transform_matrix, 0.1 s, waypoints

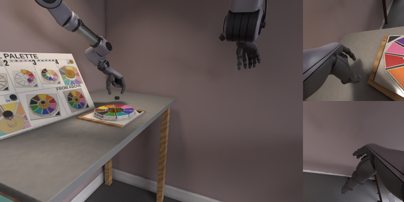R 505 -191 241, 0 -17 -99, 98 -22 4, 96, tips 15 -12 123, 26 105 124, 5 106 125, -16 106 122, -40 102 103. L 202 384 75, -1 -1 -100, -89 46 1, 32, tips 15 -14 125, 23 -78 125, 5 -43 74, -11 -40 66, -27 -38 59. Base. Camera -530 -287 286, 83 50 -25, 53 -85 5
right matrix: 0.221 0.975 0.000 0.505 0.962 -0.218 -0.166 -0.191 -0.162 0.037 -0.986 0.241; gripper: 0.096; thumb: 0.015 -0.012 0.123; index: 0.026 0.105 0.124; middle: 0.005 0.106 0.125; ring: -0.016 0.106 0.122; little: -0.040 0.102 0.103
left matrix: -0.463 -0.886 -0.010 0.202 -0.886 0.463 -0.007 0.384 0.011 0.006 -1.000 0.075; gripper: 0.032; thumb: 0.015 -0.014 0.125; index: 0.023 -0.078 0.125; middle: 0.005 -0.043 0.074; ring: -0.011 -0.040 0.066; little: -0.027 -0.038 0.059
base: 0.000 0.000 0.000

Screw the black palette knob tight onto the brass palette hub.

left matrix: 0.001 -1.000 -0.001 0.234 -1.000 -0.001 0.000 0.412 0.000 0.001 -1.000 0.075; thumb: 0.015 -0.014 0.124; middle: 0.005 -0.043 0.073
